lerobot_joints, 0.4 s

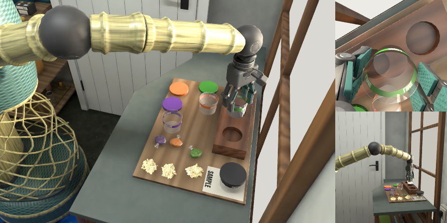R joints 118 25 42 62 129 72 84, 984 -275 950, 6 -3 -100, -90 -44 -4, 67. Torso joints 532. Camera 712 -983 1631, 4 70 -71, 100 -4 1
{"j1.pos": 118.3, "j2.pos": 25.5, "j3.pos": 41.6, "j4.pos": 61.7, "j5.pos": 128.5, "j6.pos": 71.5, "j7.pos": 84.0, "grip.pos": 59, "t1.pos": 532.0}

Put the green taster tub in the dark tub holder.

{"j1.pos": 118.5, "j2.pos": 27.1, "j3.pos": 36.5, "j4.pos": 59.8, "j5.pos": 133.8, "j6.pos": 72.8, "j7.pos": 104.7, "grip.pos": 55, "t1.pos": 531.3}
